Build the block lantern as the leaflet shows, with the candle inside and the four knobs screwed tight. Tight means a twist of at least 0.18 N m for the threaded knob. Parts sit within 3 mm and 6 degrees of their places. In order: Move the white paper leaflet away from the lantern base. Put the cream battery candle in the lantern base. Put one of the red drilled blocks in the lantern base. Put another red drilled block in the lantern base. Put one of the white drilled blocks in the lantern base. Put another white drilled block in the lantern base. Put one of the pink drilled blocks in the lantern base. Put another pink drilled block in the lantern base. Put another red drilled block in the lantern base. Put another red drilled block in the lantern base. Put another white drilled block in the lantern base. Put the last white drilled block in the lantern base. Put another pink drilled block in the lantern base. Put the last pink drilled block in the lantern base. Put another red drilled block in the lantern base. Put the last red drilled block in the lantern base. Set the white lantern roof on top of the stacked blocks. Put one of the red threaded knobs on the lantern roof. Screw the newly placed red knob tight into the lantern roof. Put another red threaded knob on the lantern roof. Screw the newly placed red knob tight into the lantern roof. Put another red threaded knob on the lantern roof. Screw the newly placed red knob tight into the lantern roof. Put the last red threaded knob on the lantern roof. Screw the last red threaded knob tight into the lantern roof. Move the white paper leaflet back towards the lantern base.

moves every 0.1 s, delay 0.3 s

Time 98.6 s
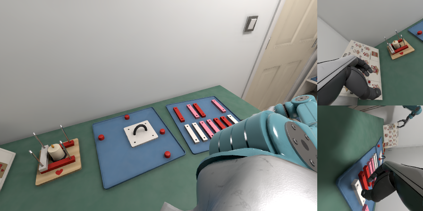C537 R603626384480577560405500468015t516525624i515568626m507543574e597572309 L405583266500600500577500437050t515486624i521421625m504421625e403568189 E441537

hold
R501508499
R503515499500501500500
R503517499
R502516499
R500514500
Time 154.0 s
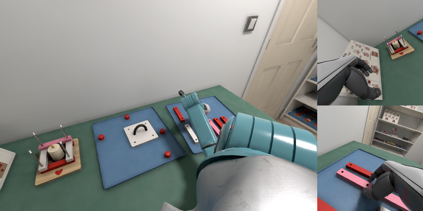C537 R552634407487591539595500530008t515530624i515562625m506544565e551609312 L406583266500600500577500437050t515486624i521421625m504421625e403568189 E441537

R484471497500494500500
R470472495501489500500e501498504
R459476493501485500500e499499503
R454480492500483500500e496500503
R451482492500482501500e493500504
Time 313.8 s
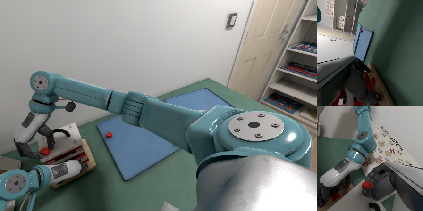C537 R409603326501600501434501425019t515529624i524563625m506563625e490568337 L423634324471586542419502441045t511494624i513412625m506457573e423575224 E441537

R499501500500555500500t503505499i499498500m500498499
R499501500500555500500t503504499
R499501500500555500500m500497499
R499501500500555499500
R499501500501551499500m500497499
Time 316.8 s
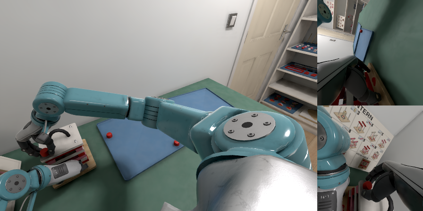C537 R409603326502600501401502489028t515526624i524569626m507569625e500574342 L423634324471586542419502441045t510494624i513412625m506457573e423575224 E441537

R498500500499456501500t500505500i500495500m500495500
R499501501500465500500t500501500i500499500m499500500
R499502502501470500500t500504499i500498499m500499499
R499501501501481500500t500508498i499497499m500498499
R499501501501504500500t501512497i499494498m500495498
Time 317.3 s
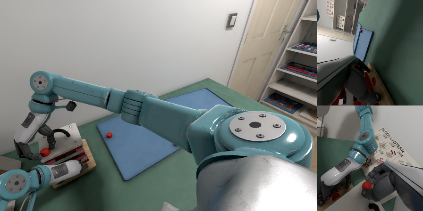C537 R409603326500600499450499413024t515527624i524566626m507566625e485565335 L423634325471586542419502441045t510494624i513412625m506457573e423575224 E441537

R499501502501522499500
R500501501500530500500t501511497i500495499m500496499
R499501501500538500500t501509498m500497500
R500501501500547500500t501510498i499495499
R500501501500553500500t502511497m500497499e538515519
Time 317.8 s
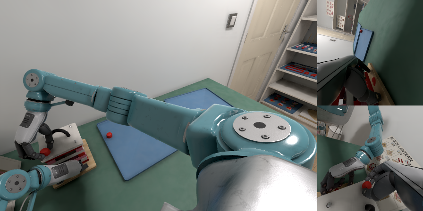C537 R409603326500600500467500406019t515530624i523563625m506564624e481562332 L423634325471586542419502441045t511494624i513412625m506457573e423575224 E441537

R500501500500555500500t502510497
R499501500499554500500t502508498
R499501500499554501500m500498499
R499501500500555500500
R499501500500556500500t502508498
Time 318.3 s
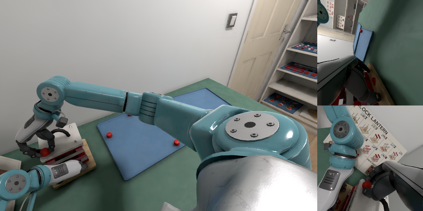C537 R409603326501600501405501468018t515531624i524564625m507563624e499571342 L423634324471586542419502441045t510494624i513412625m506457573e423575224 E441537

R499501500500556500500
R499501500500554500500t502507498i499496499
R499500500500523499500t501503499i500498499m500499499
R499500500500480499500t500499500i500501500m500501500
R499501501500453499500m500501500
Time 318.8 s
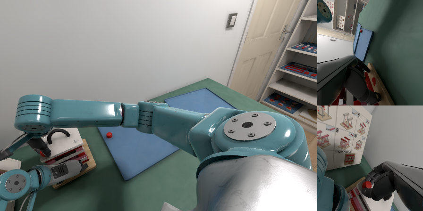C537 R409603326500600500421500562018t515530624i524564625m507564624e494576336 L423634324471586542419502441045t510494624i513412625m506457573e423575224 E441537

R500501501500446499500t500498500i500502500m500501500e527491523
R500501501499445499500t500498500i500503500m500502500
R500501502499445500500m500502500
R499501502499445500500
R499500502499445500500
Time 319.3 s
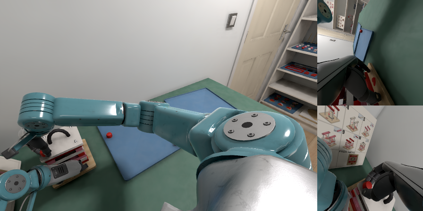C537 R409603326500600501407500536022t515528624i524565625m506565624e498575340 L423634324471586542419502441045t510494624i513412625m506457573e423575224 E441537

R498500502499445500500t500499500i500501500
R498501501499446500500t500501500i500500501m500500501
R498500501499453500500t500500501i500501500m500501501
R499500501500462500500t500504500i500498500m500499500
R499501501500468500500t500502500i500496500m500497500
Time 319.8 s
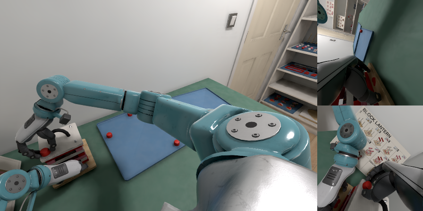C537 R409603326501600501420501441025t515527624i524567625m507567624e495569341 L423634324471586542419502441045t510494624i513412625m506457573e423575224 E441537

R499502501500474500500t500503499i500498500m500498500
R499501501501495500500t501508498i499497499m500497499
R499501501501516499500t501512496i499496498m500496498
R501501502500527499500t501513496
R500501500500534500500t502512497i500495499m500496499
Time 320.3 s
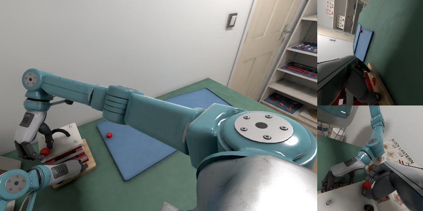C537 R408603326500600499475499403022t515528624i524565626m507566625e477558329 L423634324471586542419502441045t510494624i513412625m506457573e423575224 E441537

R499500500501544500500e541520524
R500500500500551500500
R500501500499552501500i499495499
R500501499499552501500
R499501499500554500500
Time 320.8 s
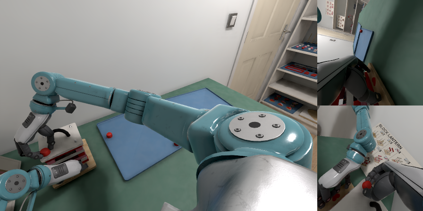C537 R409603326501600501431501428018t514531624i524564625m507563624e491567339 L423634324471586542419502441045t511494624i513412625m506457573e423575224 E441537

R499501499500555500500t504510498
R498501499500555500500
R498501500500555500500
R498501500500555500500t504508498i499496499m499497499
R498500500501542500500t503505498i499497499m500498499
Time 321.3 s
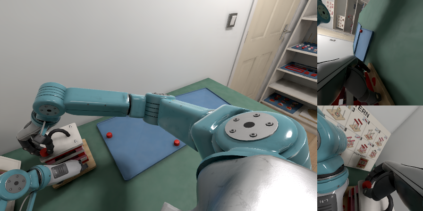C537 R409603326501600500401501517018t514531624i524564625m507564625e500572342 L423634324471586542419502441045t511494624i513412625m506457573e422575224 E441537

R498500500501502499500t500501500i500499500m500499500e497497499
R499501501501465499500t500499500i500501500m501501500e520494518
R500501501500448500500t500499500i500502500m500502500
R500501501500445500500t500499500i500502500m500502500
R499501501500445500500t500498500i500502500m500502500
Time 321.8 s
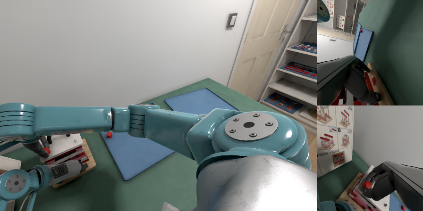C537 R409603326500600499433500575019t514530624i523564625m506564625e491575335 L423634325471586542419502441045t511494624i513412625m506457573e423575224 E441537

R499500503499446500500i500501500
R499500504499447500500
R499501503499447500500t500498500
R498501502499447500500i500501500
R498501501500448500500t501503500i500497500m500497500
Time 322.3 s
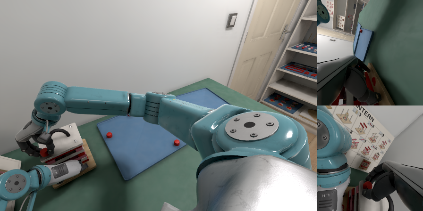C537 R409603326501600500401501487025t514528624i524567625m507567625e501571343 L423634324471586542419502441045t511494624i513412625m506457573e422575224 E441537

R499500500500456500500t501503500i500499500m500499500
R499501501500465500500t501507498i500497499m500498499
R499501501500470500500t501500500i501500500m499500500
R499501501501481500500t500505499i500498500m500498500
R499501501501504500500t500509498i499496499m500496499
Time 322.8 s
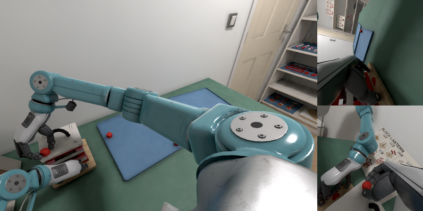C537 R409603326500600500450500413023t515528624i523566625m507566625e486563336 L423634324471586542419502441045t511494624i513412625m506457573e423575224 E441537

R499501501501522499500t500513497i499494499m500495499
R500501501500529500500
R499501501500537500500t502512497m500495498e538518524
R499501501500547500500i499495499m500494498
R500501500500552500500t502511497m500495498
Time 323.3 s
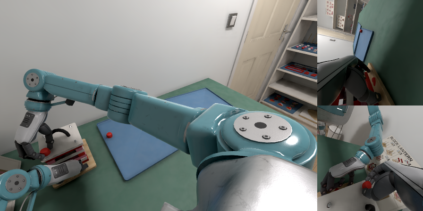C537 R409603326500600500462500408019t515530624i523564625m506564625e482561333 L423634324471586542419502441045t511494624i513412625m506457573e422575224 E441537

R500501500499553500500
R499501500499553500500t501509498i499496499m500496499
R499501500499552500500
R499501500500553500500t502508498m500497499
R499501500500554500500t502507498i499497499
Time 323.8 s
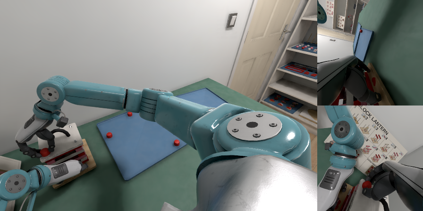C537 R409603326501600501410501457018t515531624i524563625m506564625e500569344 L423634324471586542419502441045t510494624i513412625m506457573e423575224 E441537

R499501500500555500500t502506498i499498499m500498499
R499501500500555500500t502505498
R499500500500544499500t502506499m500497499
R499500500500522499500t503509498i500496499m500496499
Rt503511497i499495499m499494498
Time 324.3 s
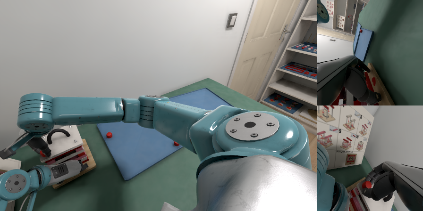C537 R409603326500600500419500558019t515530624i524564625m507564625e495573339 L423634324471586542419502441045t511494624i513412625m506457573e423575224 E441537

R499500501500501499500t502510498
Rt502507498i499496499m500496498
Rm500497499
Rt501506498i500497499
Rt501503500i500499500m500498500
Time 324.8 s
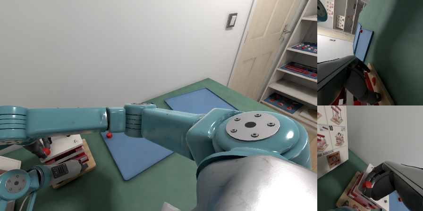C537 R409603326500600500448500585018t516531624i524564625m506564625e487573332 L423634324471586542419502441045t511494624i513412625m506457573e423575224 E441537

R499501501t500501500i499500500m500499500
R499502501500488500500t500499500i500501500m500501500
R499502501500467500500t500499500i500502500m500502500e522496520
R500502501500451500500t500498500i500503500m500502500
R500501502499446500500t500498500m500502500
R500501502499446500500
R500501502499446500500t500499500
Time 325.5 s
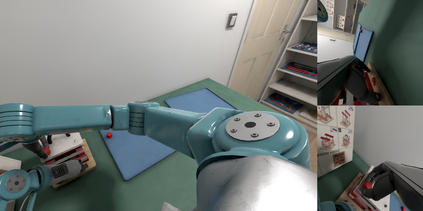C537 R408603326500600500437500578021t516529624i523564625m506565625e491573336 L423634325471586542419502441045t510494624i513412625m506457573e423575224 E441537

R499500502499447500500i500501500m500501500
R499500502499448500500t499499500
R499501502499448501500
R498501502499446501500
R498501501500449500500t500504500i500496500m501496500
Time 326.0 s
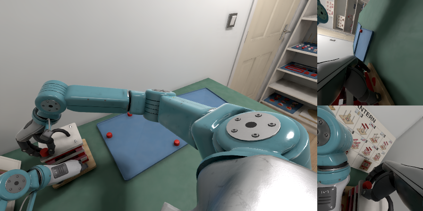C537 R409603326501600500402501483026t516527624i523567625m506567625e501569344 L423634324471586542419502441045t511494624i513412625m506457573e422575224 E441537

R498500500500458500500i500499500m501499500
R499501501500467500500t500501500
R499501501500471500500t500501500i501500500m500499500
Rt500506498i500497499m500496499
R500501501501506499500t501511497i500494499m499494498
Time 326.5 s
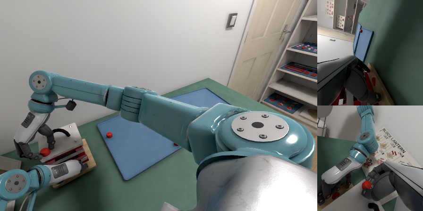C537 R408603326500600500452500412023t515528625i523566625m507566625e485562336 L423634325471586542419502441045t510494624i513412625m506457573e423575224 E441537

R501501502501522499500t501514496i499494499m499494498
R500501501500528500500i499495499
R499501500500535500500i499494498e537516525
R500501501500546500500
R500501500500552500500t503510498i499495499
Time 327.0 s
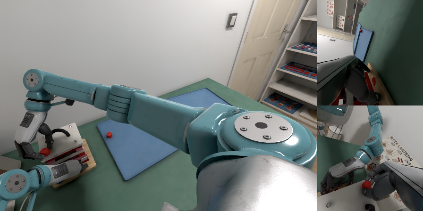C537 R408603326501600500462500408018t514530624i524564625m506563624e481560333 L423634324471586542419502441045t511494624i513412625m506457573e422575224 E441537

R500501499500553500500t503511497i499494499e528516510
R500501499500553501500
R499501499500554501500t504510497
R499501499500554500500t504508498i499496498m501498499
R498500499500555500500t505506499i499496499m501499500
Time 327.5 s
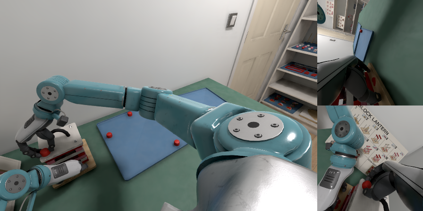C537 R409603326501600500407501464017t513531624i524564625m506562624e499568344 L423634324471586542419502441045t511494624i513412625m506457573e422575224 E441537

R498501499500555500500i499497499
R498500499501555500500i499496499e465502475
Rt502504499i500498499
R498500500501489500500t499500500i501500500m500499500
R499501501500457500500t499499500i500501500m500500499
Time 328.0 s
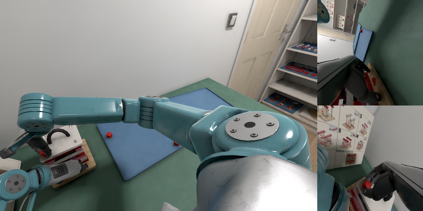C537 R409603326500600499419501558018t514530624i523564625m506563625e495573339 L423633324471586542419502441045t511494624i513412625m506457573e422575224 E441537

R499501502500446499500t499499500i500502500m500501499
R499501501500446499500t499498500i500503500m500502500
R499500501499447500500m500502500
R499500503499448501500i500501500
R499501503499448501500i500499500
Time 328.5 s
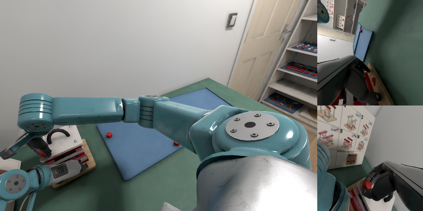C537 R409603326501600500408501539021t514529624i524566625m506564625e498572341 L423634324471586542419502441045t511494624i513412625m506457573e422575224 E441537

R499501502499448500500t500499500i500499500m500501500
R498501501500447500500t501498500i500501500m500501500
R498501501500449500500t502503500i500497500m500497500
R499500501500458500500t502504499i500499500m500499500
R499500501500467500500t501501500i500500501m500500501
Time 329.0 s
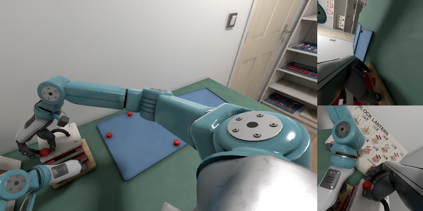C537 R409603326501600500415501447025t513527624i524567625m506566625e497567343 L423634324471586542419502441045t511494624i513412625m506457573e422575224 E441537

R499501501500471500500t500501500i500501500m500501500
Rt500505499i499498499m500498499
R499501501501506500500t501511497i499495498m500495498
R500502502501522499500t501514496i499494498m500494498
R501501501500528500500e533517526
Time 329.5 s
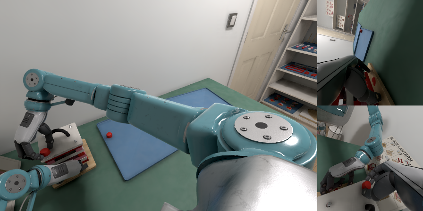C537 R408603326500600499472499404023t515528624i524567626m506566625e478558330 L423634324471586542419502441045t511494624i513412625m506457573e422575224 E441537

R500501500500535500500t502511497
R500501501500545500500t502507499i500497500m500499500
R500501500500552500500t503508498i500496499m500498499
R500501500499553500500t503509497i499495499e528516510
R499501499499553500500t503510497i499494499m499496499
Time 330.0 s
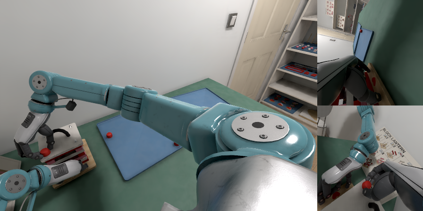C537 R408603326500600500447500416018t514531624i524565624m507563624e489564339 L423634324471586542419502441045t511494624i513412625m506457573e423575224 E441537

R499501500500554500500t503511497m499495499
R499501499500554500500
R498501500500555500500
R498501500500556500500
R498500500501556500500e465501476
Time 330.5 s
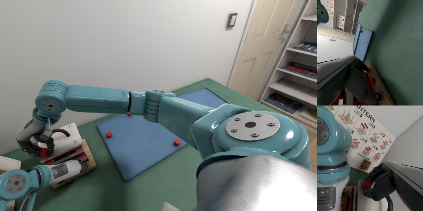C537 R409603326501600500400501493018t514531624i524564625m506563624e501570343 L423634324471586542419502441045t511494624i513412625m506457573e423575224 E441537

R498500500501531500500t502506499i499497499m500498499
R498500500501489499500t501500500i500501500m501500500
R499501501500458499500t501499500m500501500
R499501501500446499500t500499500i500502500m500502500
R499501501500445500500t500498500i500502500m500502500
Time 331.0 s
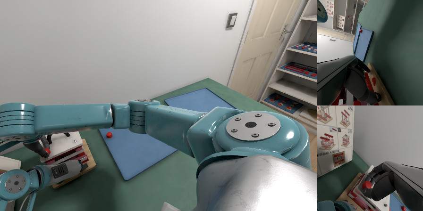C537 R409603326499600499438500578018t513530624i524564625m506562624e490572335 L423634325471586542419502441045t510494624i513412625m506457573e423575224 E441537

R499500501499447500500i500502500m500501500
R499500503499448500500m500501500
R499501503499448500500
R499501502499448501500
R498500501500446501500
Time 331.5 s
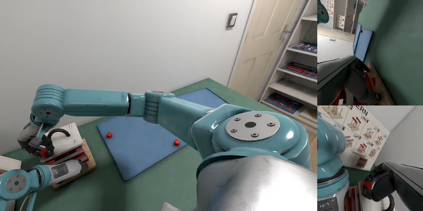C537 R409603326501600500400501502024t514527624i524567625m506565625e501570344 L423634325471586542419502441045t510494624i513412625m506457573e423575224 E441537

R498501501500449500500t501503500i500496500m501498500
R499500500500459500500i500499500m501500500
R499501501500467500500t501500500
R499501502500470500500t501501500i499500500
R499501501t501506499i499497500m500498500
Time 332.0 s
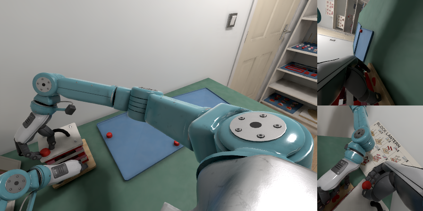C537 R408603326500600500440500420024t514528624i524567625m506566625e489564338 L423634324471586542419502441045t511494624i513412625m506457573e423575224 E441537

R499501500501506499500t501511498i499495499m500495499
R500502502501522499500t501514496i500494498m499494498
R500501501500528500500e534518526
R500501500500535500500i499494498m500495498
R500501500500546500500t502512497
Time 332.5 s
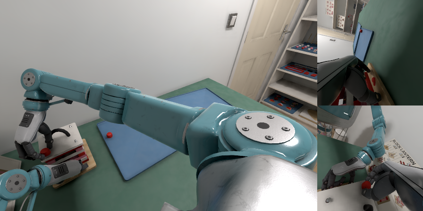C537 R408603326500600500471500404020t515529624i523564625m507564625e478558330 L423634325471586542419502441045t510494624i513411625m506457573e423575224 E441537

R500501500500552500500i499494499
R500501500499552500500e528515510
R499501500499552500500
R499501500500553500500
R499501499500553500500t504510498i499495499
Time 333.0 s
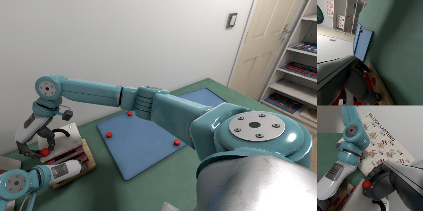C537 R409603326501600501415501447018t514530624i524564625m507563624e497566343 L423634324471586542419502441045t511494624i513412625m506457573e422575224 E441537

R499501500500554500500t504509498i499496499m499496499
R498501500500555500500t504508498m500497499
R498501500501555500500t503507498i499497499e466502476
R498501500501545499500t503506498m500498499
R499500500501525499500m500498500
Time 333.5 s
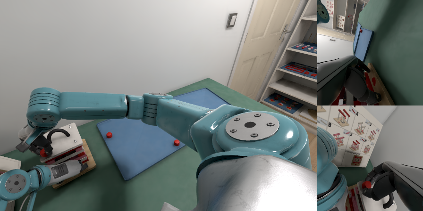C537 R409603326500600499408501539018t514530624i524563625m506564624e498572341 L423634324471586542419502441045t511494624i513412625m506457573e422575224 E441537

R499500500t503507498
Rt502509498i499496499m500496499
Rt502510498m500495498
hold
Rt502509498
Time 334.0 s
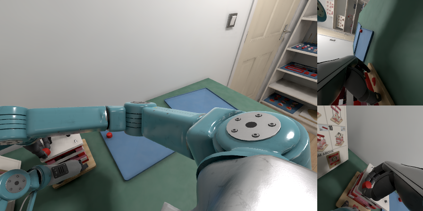C537 R409603326500600500448500585019t516530624i524563625m506564625e487573333 L423634324471586542419502441045t511494624i513412625m506457573e423575224 E441537

Rt501505498i500498499m500498499
R499501501t500501500i500499500m500499500
R499502501500490500500t500499500i500501500m500501500
R499502501499469500500t500498500i500502500m500502500
R500501501499452500500t500498500i500503500m500503500
R501501502500446500500t500498500i500503500e531492524
R500501502500446500500t500498500
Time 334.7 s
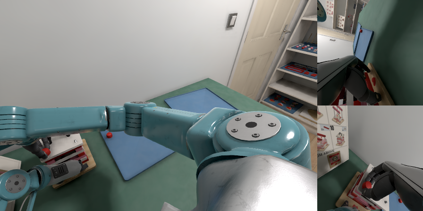C537 R408603326500600500443500582020t515529624i524563625m506564625e488573334 L423634325471586542419502441045t510494624i513412625m506457573e423575224 E441537

R499501502499447500500m500501500
R499501502499447500500i500501500
R499500502499448500500
R499500502499448500500i500501500
R499501501499446500500
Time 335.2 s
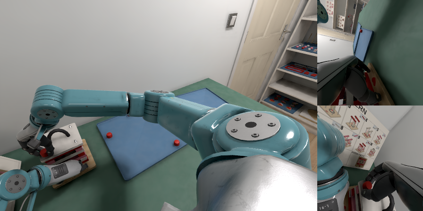C537 R409604326501600501400501504026t516526624i524567625m506567625e501569344 L423634325471586542419502441045t510494624i513412625m506457573e423575224 E441537

R499501501499448501500t500504500i500497500m500497500
R499500501499458501500i500496500m500496500
R499501501500467500500
R499501501501470500500t500503499i500501500m500500499
R499501501501481500500t500507498i499499499m500499499
